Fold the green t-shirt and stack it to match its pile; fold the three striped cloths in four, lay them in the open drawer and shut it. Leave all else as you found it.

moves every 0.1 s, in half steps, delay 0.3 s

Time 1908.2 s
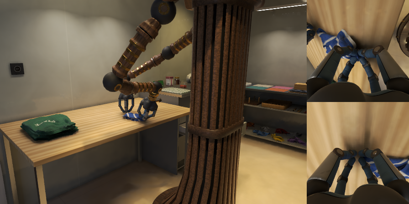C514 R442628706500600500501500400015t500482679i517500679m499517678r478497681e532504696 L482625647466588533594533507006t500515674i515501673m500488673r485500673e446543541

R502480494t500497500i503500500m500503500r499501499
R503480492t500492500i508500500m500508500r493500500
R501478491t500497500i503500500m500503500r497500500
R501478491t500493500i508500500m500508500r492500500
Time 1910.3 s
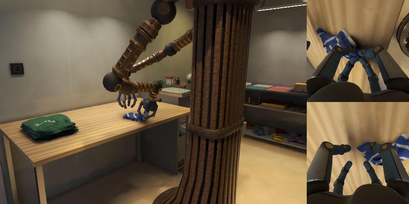C514 R444615700500600500477500403064t500458678i541500678m500542678r458500678e538497704 L482625647466588533594533507006t500515674i515501673m500488673r485500673e446543541

R513508489500534500500t500500501i500500501m500500501r499500501
R513508489500532500500t500505498i492500497m500493498r507500498
R511506491500532500500t500500501i501500501m500502501r499500501
R511508491500532500500t500505499i493500498m500493498r507500498
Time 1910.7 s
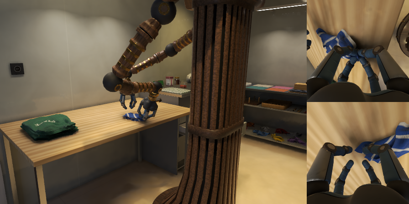C514 R446617698500600500452500412051t500464677i534500677m500534677r466500677e539498705 L482625647466588533594533507006t500515674i515501673m500488673r485500673e446543541

R509514491500526500500t500498502i505500503m500503503r497500503e499510492
R507518493500522500500t500501500i498500500m500498500r502500500
R507520493500520500500t500506498i492500497m500492497r508500497
R507520493500518500500t500501501i502500501m500501501r499500501
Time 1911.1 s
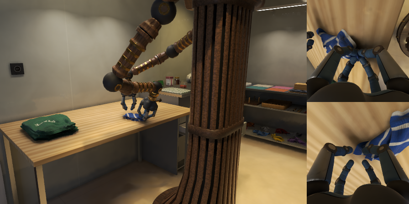C514 R449619696500600500432500427049t500465678i532500677m500534677r467500677e541501705 L482625647466588533594533507006t500515674i515501673m500488673r485500673e446543541

R506518495502518501500t500501500i499500500m500499500r501500500
R505518493502518501500t500497502i507500503m500506503r494500503
R503512495m500503501r497500501
R501502498499502502500
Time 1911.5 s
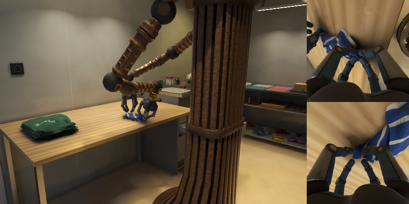C514 R450624695501600500421500439039t500469677i527500676m500528676r472500676e542504703 L482625647466588533594533507006t500515674i515501673m500488673r485500673e446543541

hold
R503498500500500500500
hold
R501502498
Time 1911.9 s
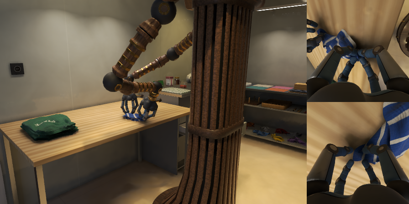C514 R450627694500600500416500446047t500466679i533500679m500533679r467500679e542506702 L482625647466588533594533507006t500515674i515501673m500488673r485500673e446543541

R501506498
hold
hold
hold
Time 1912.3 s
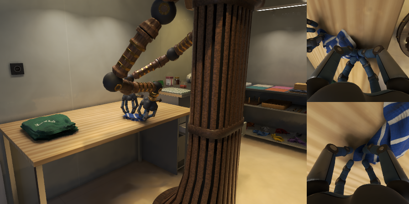C514 R450628694500600500416500446048t500466679i534500679m500533679r467500679e542506702 L482625647466588533594533507006t500515674i515501673m500488673r485500673e446543541

R503502500
R503506500
hold
R502500497
hold
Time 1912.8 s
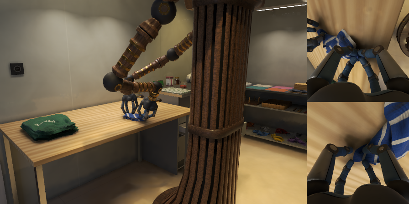C514 R450629695500600500416500446048t500466679i534500679m500533679r467500679e542507701 L482625647466588533594533507006t500515674i515501673m500488673r485500673e446543541

hold
R501504498
R501508498
hold
R503506500
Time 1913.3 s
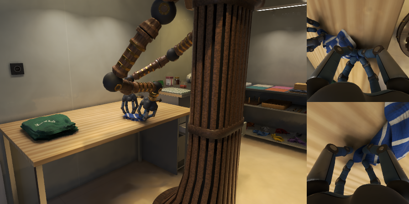C514 R450629694500600500416500446048t500466679i533500679m500533679r467500679e542507701 L482625647466588533594533507006t500515674i515501673m500488673r485500673e446543541

hold
Rm500501501
Rt500504499i500501501m500498500r502500500
Rt500506500i497501501m500496501r504500501
Rm500496500r504500500
Rt500505500i497501501m500496500r505500500
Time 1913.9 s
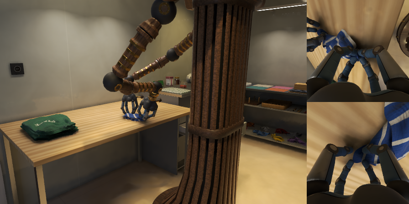C514 R450629694500600500416500446047t500466679i533499678m500533678r467500679e541508701 L482625647466588533594533507006t500515674i515501673m500488673r485500673e446543541

Ri496501501m500495500r505500500
hold
Rt500502499i498501499m500497499r503500498
Rt500507498i493501497m500492497r509500496
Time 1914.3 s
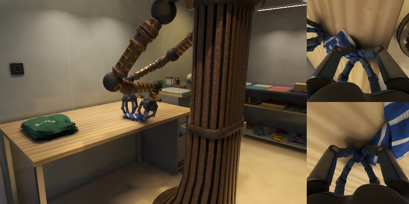C514 R450629694500600499416500446037t500472679i530499678m500529679r471500679e541508701 L482625647466588533594533507006t500515674i515501673m500488673r485500673e446543541

Rt500502500i499501501m500498500r503500500
Rt500503501i494500502m500498501r502500501
Rt500502501i495500502m500499502r501500502
Rt500503501i498500502m500498502r503500501
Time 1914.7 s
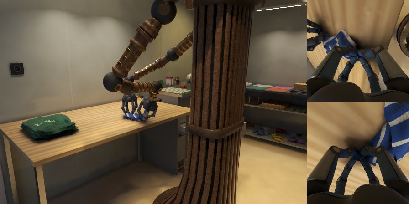C514 R450630694500600499416500446028t500476678i525500677m500524677r476500677e541508700 L482625647466588533594533507006t500515674i515501673m500488673r485500673e446543541

Rt500503500i505500501m501496501r504500500
Rt500505498i494500498m501494497r507500497
Rt500516491i478500488m500479487r522500487
Rt500523486i467500479m500470479r531500478
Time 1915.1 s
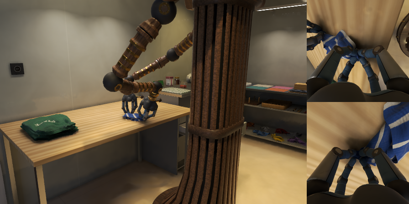C514 R450629694500600500416500446022t500480679i519500678m499521678r479500679e542508701 L482625647466588533594533507006t500515674i515501673m500488673r485500673e446543541

Rt500516490i476500485m500478486r523500484
Rt500509495i482502489m501485491r516501490
Rt500511493i479502487m501482489r519500488
Rt500520485i467501474m501470477r531501476
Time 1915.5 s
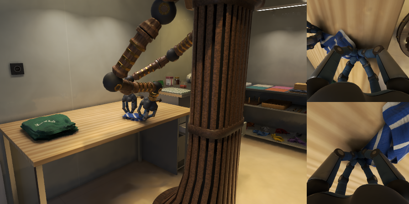C514 R450630694500600500416500446001t500490674i511498674m499510673r490499674e542508700 L482625647466588533594533507006t500515674i515501673m500488673r485500673e446543541

Rt500522484i465501472m502468475r533501473
Rt500522483i465502471m502468474
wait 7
R502496501
R502488504e493490503
R502482504
R500480503
R500480503r533501473
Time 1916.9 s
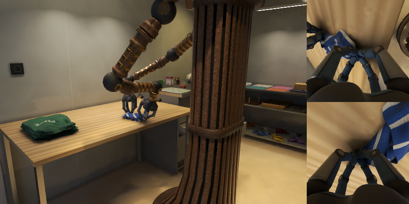C514 R450629694500600500416500446000t500490674i511498675m498510673r490499674e542508701 L482625647466588533594533507006t500515674i515501673m500488673r485500673e446543541

R499480504t500522484
R499480504t500496505i507502504m502510506r496501505
R498478506
R499478509t500498504m501509505r498501504
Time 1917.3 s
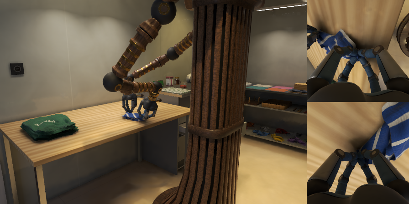C514 R450626696500600500416500446000t500490674i511498675m498510673r490499674e542505703 L482625647466588533594533507006t500515674i515501673m500488673r485500673e446543541

R499478509t500503501i504500502r503500501
R500478507t500505500r505500500
R501486506t500506499r506500499
Rt500506499r506499499
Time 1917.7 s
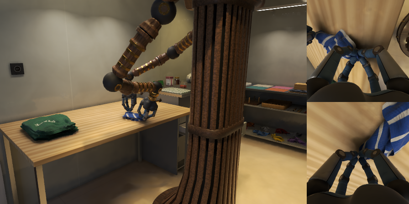C514 R450621697500600500416500446011t500487679i516500678m500518678r486500679e543503704 L482625647466588533594533507006t500515674i515501673m500488673r485500673e446543541

Rt500507496i492500496m500492496r510498494
R501498498t500505497i494500498m500494498r507498496
R502494497t500503497r505497496
R503490495t500499499i497500500m500497500r502498498
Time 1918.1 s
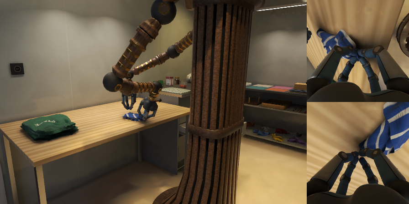C514 R449619699500600500416500446009t500491680i518500679m500519679r489502680e543502705 L482625647466588533594533507006t500515674i515501673m500488673r485500673e446543541

R505488493t500492500i502500501m500502501r494498499
R506488492t500492500i501500501m499501501r495499500
R506488492t500492500i504500501m499503501r493499500
R503488492t500494500i504500500m500504500r494499500
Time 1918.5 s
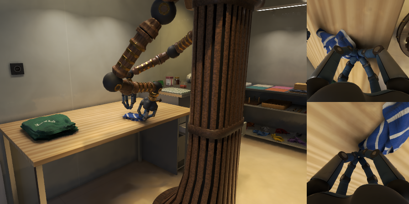C514 R449618698500600500416500446004t500491679i514500678m501515678r489502679e543501706 L482625647466588533594533507006t500515674i515501673m500488673r485500673e446543541

R503488492t500495500i506500500m500505500r494499500
R503488492t500494500i506500500m500506500r494499500
R505488493i506500500m500505500r495500500
R505488493t500495500i506500500m500506500r495500500
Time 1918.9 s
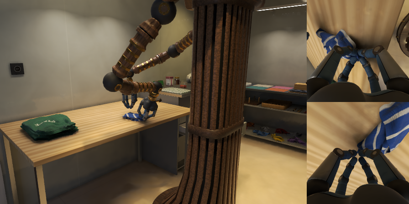C514 R450615697500600500416500446016t500482679i517500679m500517679r483501679e544500707 L482625647466588533594533507006t500515674i515501673m500488673r485500673e446543541

R505488493t500496500i505500500m500506500r495500500
R504488491t500495500i506500500m500506500r494500500
R504488491t500495500i505500500m500506500r494500500
R503488492t500494500i506500500m500505500r494500500
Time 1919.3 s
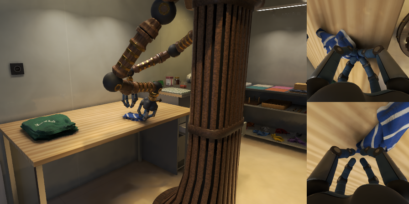C514 R451613696500600500416500446028t500476679i524500679m500523678r477500678e545499708 L482625647466588533594533507006t500515674i515501673m500488673r485500673e446543541

R503488492t500495500i505500500m500505500r495500500
R504488491t500495501i505500501m500505501r495500501
R506488492t500495500i506500500m500506500r494500500
R506488492t500491500i510500500m500510500r490500500
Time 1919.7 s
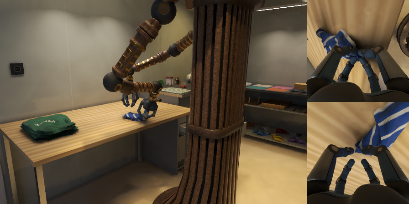C514 R451611694500600500416500446041t500469679i530500678m500530678r470500678e546498709 L482625647466588533594533507006t500515674i515501673m500488673r485500673e446543541

R503490492t500487500i514500500m500513500r487500500
Rt500490500i511500500
hold
Rr497500500
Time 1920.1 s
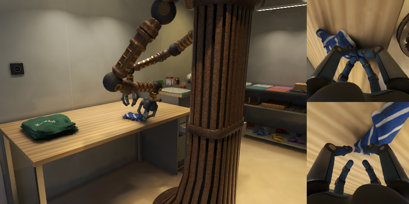C514 R452609693500600500416500446055t500462679i537500679m500537678r463500678e547497710 L482625647466588533594533507006t500515674i515501673m500488673r485500673e446543541

hold
Rm500501500
hold
hold
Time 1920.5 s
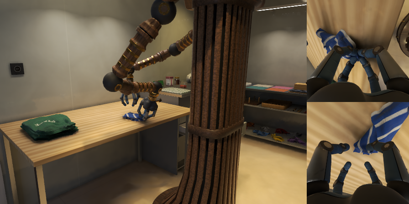C514 R452608692500600500416500446075t500452679i547500679m500547679r453500679e547497710 L482625647466588533594533507006t500515674i515501673m500488673r485500673e446543541

Lt500480486i468499477m500529478
Lt500483489i472499481m500525482r527500482
Lt500494497i487499493m500510494r512500494
Lt500510503i508499503m500488504r491500503
Lt500515504i514499505m500482506r486499505
Lt500516504i516499505m500479506r483500505
Lt500509503i511500504m500487504r489500504
Lt500502501i504500501m500496501r496500502
Li501500500m500499500r499500500
Lt500501500i502500500m500498500r498500500
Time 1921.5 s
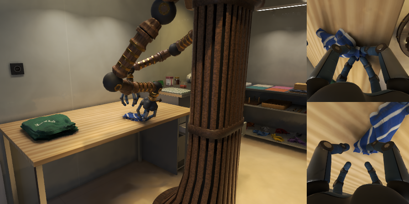C514 R452608692500600500416500446076t500452679i548500679m500548679r452500679e547497710 L482625647466588533594533507029t500526678i523500677m500477677r476500677e446543541

Lm500498500
Li502500500
hold
hold
hold
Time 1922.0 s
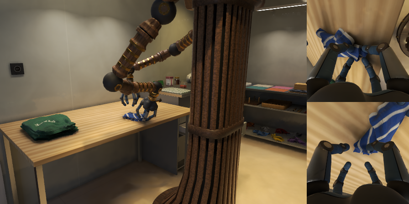C514 R452608692500600500416500446076t500452679i548500679m500548679r452500679e547497710 L482625647466588533594533507044t500532679i531500679m500468679r468500679e446543541

hold
L503500500
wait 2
R502498501 L503498500
R505494511500494500500m500499500e496492502 L504494498498500499500
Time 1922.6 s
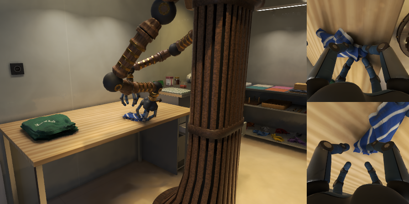C514 R452608692500600500416500446076t500452679i548500679m500548679r452500679e547497710 L482625647466588533594533507045t500532679i532500679m500467679r467500679e446543541

R511490520500488500500m500499500 L505488496497500498500t500501500i501500500m500499500r499500500
R513488524500488500500t500504499i495500499m500495499r505500499 L505488496498500496500
R513490524500488500500t500501500i499500500m500499500r501500500 L505488496498500496500t500502500i502500500m500499500
R510490524500486500500t500503499i496500499m500496499r504500499 L505488496497500498500
R508488523500486500500t500499500i501500500m500501500r499500500 L503488495497500498500m500499500r499500500
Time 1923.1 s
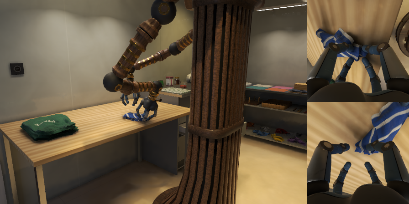C514 R453607695500600500419500442075t500452679i548500679m500547679r452500679e548495711 L483624646467589531594532507046t500533679i532500679m500467679r467500679e446543542

R511488523500488500500i501500501m500501501r500500501 L506488495497500498500i501500500
R511490523500488500500m500501501r499500501 L506488495497500498500t500501500i501500500m500499500
R510490524500486500500t500503499i496500499m500496499r504500499 L505488496497500498500m500499500
R510488524502486501500t500501501i499500500m500499500r501500500e503486507 L503488495498500496500i501500500m500499500r499500500
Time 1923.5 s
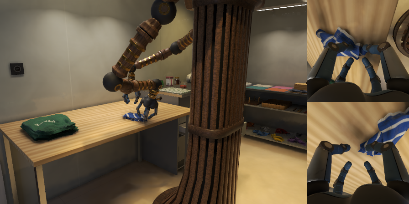C514 R455605700500600500425500434070t500455678i545500678m500544678r455500678e550494713 L484622646470591530595530506048t500534679i534500679m500466679r466500679e445543541

R510488524502486501500t500501500i496500499m500496499r504500499 L505488496498500496500m500499500
R511488523501486498500t500504499i492500498m500492498r509500498 L504488498495498497500t500502500i502500500m500498500r498500500
R515488520501488498500t500501500i499500500m500499500r501500500 L499486504493496493500i503500500m500497500r497500500
R519486518500486500500t500504499i496500499m500496499r504500499 L494484513491494489500i502500500m500498500r498500500
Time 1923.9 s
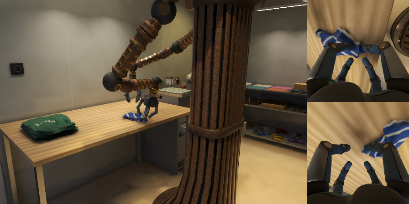C514 R457603706499600500432500426068t500456678i544500678m500543678r456500678e553491716 L485619645472592528596528505050t500535679i535500679m500465679r465500679e445542541

R520486517500486500500t500499501i504500501m500504501r496500501 L493484517489494487500t500503500i503500500m500497500r497500500e502500521
R520488517500486500500t500500501i502500501m500502501 L494484518489494487500t500502500i501500500m500499500e503500527
R518488516500484500500t500501500i498500500m500498500r502500500 L492482519489492487500t500504500i504500500m500496500r496500500e504500525
R518488516500484500500t500501500i500500501m500500501r500500501 L490484517489492487500t500501500i502500500m500498500r498500500
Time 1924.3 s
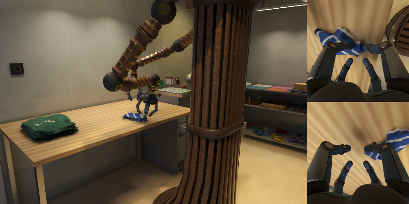C514 R460601711500600500441500419063t500458678i540500678m500540678r460500678e556489718 L484617646477595522597522507054t500537679i537500679m500463679r463500679e446543543

R520486517500486500500t500503499i496500499m500496499r504500499 L488484516491492489500t500504500i505500500m500495500r496500500
R518486516500486500500t500501501i500500501m500501501r499500501 L490484517491492489500t500501500i502500500m500498500r499500500
R520486517500486500500t500502500i496500499m500496499r504500499 L491484516489492487500t500505500i505500500m500495500r495500500
R520488517500486500500t500500501i500500501m500501501r499500501 L493484517490494486500t500501500i501500500m500499500r498500500
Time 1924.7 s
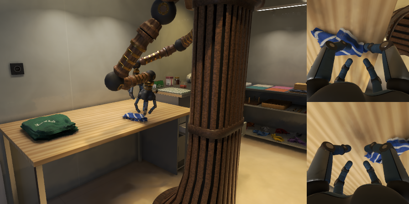C514 R463599715500600500450500414062t500458678i541500678m500540678r460500678e560487720 L483614650484598514598514510060t500540679i540500679m500460679r460500679e447543548

R518488516500486500500e508488506 L490484517492494487500t500505500i505500500m500495500r495500500
R518488513500486500500 L491484516491492489500
R511492508i501500500 L494490508
R504496501501498498500
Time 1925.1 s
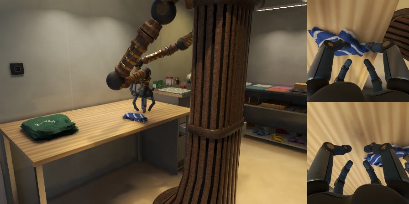C514 R468596720499600500461500408058t500460679i538500678m500538678r462500678e565485722 L481610654495600504599504516068t500544679i544500679m500456679r456500679e448543554

hold
hold
R500498497500500500500
hold
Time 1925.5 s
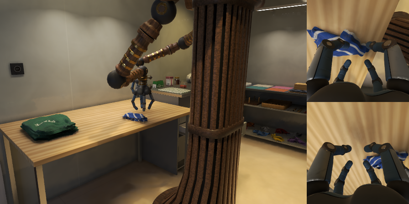C514 R470594722499600500467500406060t500460679i539500679m500540679r460500679e567483724 L480608657500600500598500519075t500547679i547500679m500453679r453500679e448541557

hold
hold
hold
L498506503500510500500t500498500i498500500m500502500r502500500
L495514511500522500500t500496500i496500500m500504500r504500500
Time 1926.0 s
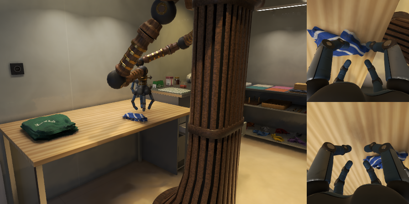C514 R470594722500600500467500406060t500460679i540500679m500540679r460500679e567483724 L480608657500600500598500519075t500547679i548500679m500452679r453500679e448541557

L491516516500526500500t500496499i495500499m500505499r505500499e483480524
L493514517500526500500t500490497i487500496m500513496r513500496e483480524
L494514515500524500500t500498499i499500499m500501499r502500499e488484524
L495514514501524498500t500493498i491500497m500509497r509500497e491484520
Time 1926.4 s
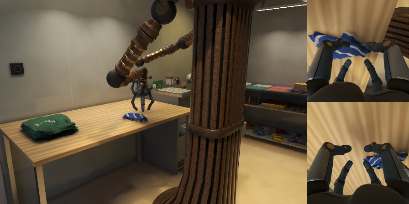C514 R470594722500600500467500406060t500460679i540500679m500540679r460500679e567483724 L479610659500600500600500508070t500545679i545500679m500455679r455500679e447540559

L495514514501524498500t500501501i502500502m500498502r498500502
L492514514502524501500t500498500i497500500m500503500r503500500
L494516515502526501500t500489496i484500494m500516494r516500494
L495514514501524498500t500498501i498500501m500502501r502500501
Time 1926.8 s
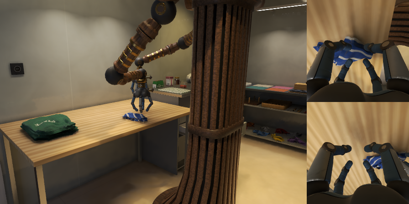C514 R470594722500600500467500406060t500460679i540500679m500540679r460500679e567483724 L478614662500600499600500491059t500539678i539500677m500461677r462500677e444536564

L495516511501518498500t500498499i496500499m500504499r504500499
L497520505500512500500t500494498i491500497m500509497r509500497
L498522503502510501500t500502501i503500502m500497502r497500502
L498522503502510501500t500498500i497500499m500503499r504500499e501494513
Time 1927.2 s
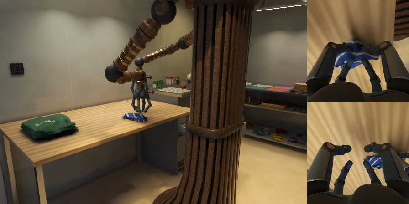C514 R470594722500600500467500406060t500460679i540500679m500540679r460500679e567483724 L476618666500600500596500470044t500533677i531500676m500469676r470500676e443534568

L498522503500510500500t500505503i507500504m500493504r492500504e500494514
L498520503500510500500t500499500i498500500m500502500r502500500e504498512
L499512502t500493497i489500496m500511496r511500496e503500507
Lt500501501i501500501m500499501r499500501
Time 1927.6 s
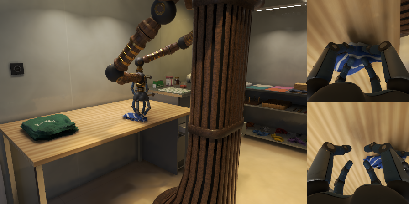C514 R470594722500600500467500406060t500460679i540500679m500540679r460500679e567483724 L475623668500600500593500462042t500532677i529500676m500471676r472500676e443533570

Li506500503m500494503r493500503
Lt500505503m500489504r488500504
Lm500494502r494500502
L500500497m500498500
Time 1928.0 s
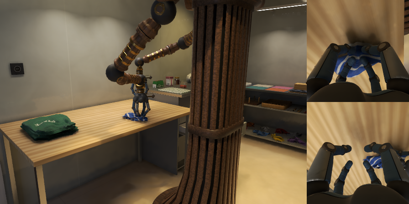C514 R470594722500600500467500406060t500460679i540500679m500540679r460500679e567483724 L475626669500600500591500459037t500531677i526500676m500474676r475500676e444533571

L500504497
L501506498
hold
hold
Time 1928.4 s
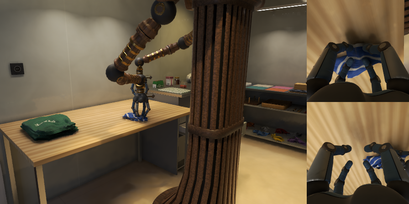C514 R470594722500600500467500406060t500460679i540500679m500540679r460500679e567483724 L475626668500600500591500459048t500534679i533500679m500466679r466500679e444533571

hold
L501502496
L501506496
L500506497
hold
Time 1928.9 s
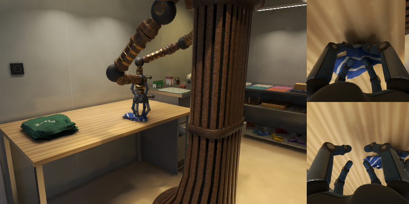C514 R470594722500600500467500406060t500460679i540500679m500540679r460500679e567483724 L475627669500600500591500459048t500534679i533500679m500466678r466500679e444533571

hold
hold
L501502498
L501506498
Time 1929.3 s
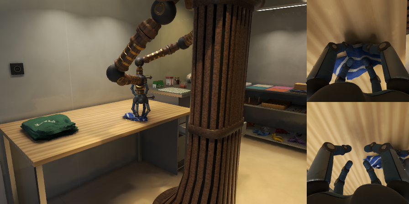C514 R470594722500600500467500406060t500460679i540500679m500540679r460500679e567483724 L475628668500600500591500459048t500534679i533500679m500466678r466500679e445534571

Lm500500501
hold
L501500496
hold
Lm499499500
